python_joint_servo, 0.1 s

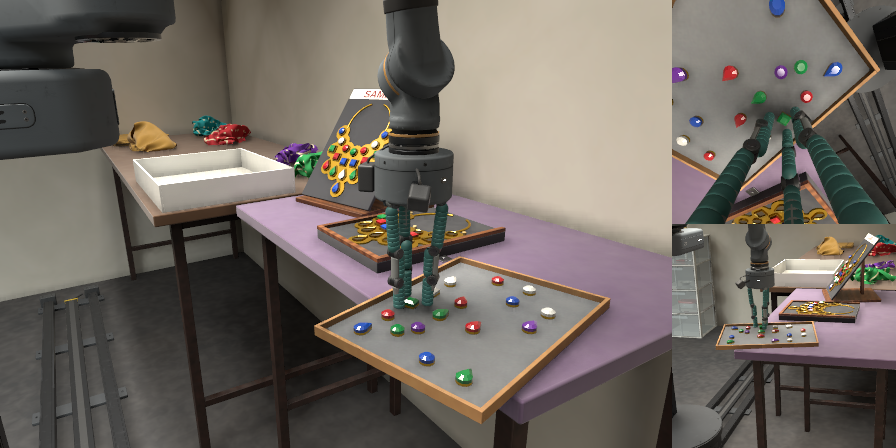R joints 49 -44 61 113 -4 8 -105, 488 -148 24, -1 0 -100, -99 -16 1, 31. Torso joints 840. Camera 98 -652 325, 46 84 -30, 87 -49 -3
arm.servo_j([0.850, -0.762, 1.061, 1.970, -0.064, 0.136, -1.828])
arm.gripper.move(0.031)
torso.move(0.840)

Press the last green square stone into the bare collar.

arm.gripper.move(0.015)
